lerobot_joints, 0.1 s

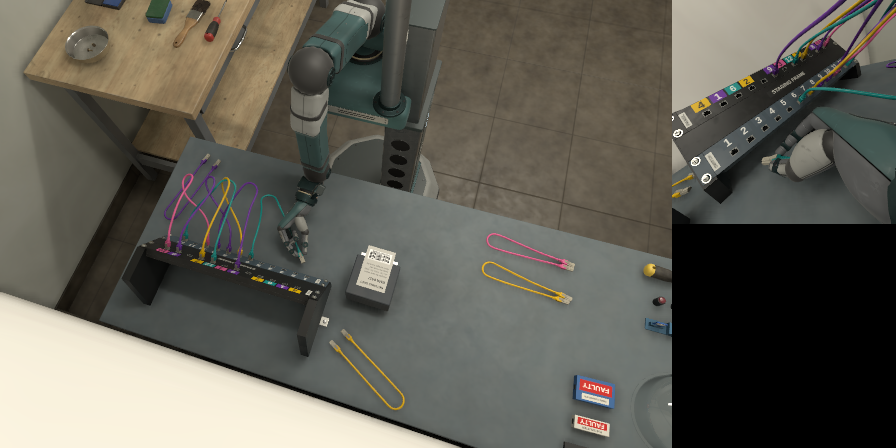R joints -85 60 118 -69 76, 79 587 875, -52 76 -39, 83 55 -1, 2, tips 15 34 125, 16 57 126, 6 45 65. Torso joints 680. Base. Camera -204 932 2090, 16 -35 -93, -95 -30 -5
{"j1.pos": -84.6, "j2.pos": 60.4, "j3.pos": 117.7, "j4.pos": -69.4, "j5.pos": 76.4, "grip.pos": 2, "thumb_x.pos": 15.0, "thumb_y.pos": 34.2, "thumb_z.pos": 124.7, "index_x.pos": 15.9, "index_y.pos": 57.1, "index_z.pos": 125.7, "middle_x.pos": 6.0, "middle_y.pos": 44.5, "middle_z.pos": 64.8, "t1.pos": 679.9, "forward.pos": 0.0, "left.pos": 0.0, "turn_left.pos": 0.0}

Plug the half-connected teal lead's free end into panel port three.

{"j1.pos": -84.4, "j2.pos": 50.2, "j3.pos": 123.0, "j4.pos": -61.4, "j5.pos": 73.9, "grip.pos": 0, "thumb_x.pos": 15.3, "thumb_y.pos": 42.0, "thumb_z.pos": 122.2, "index_x.pos": 16.9, "index_y.pos": 49.2, "index_z.pos": 122.7, "middle_x.pos": 6.0, "middle_y.pos": 44.5, "middle_z.pos": 63.7, "t1.pos": 671.2, "forward.pos": 0.1, "left.pos": 0.0, "turn_left.pos": 0.0}
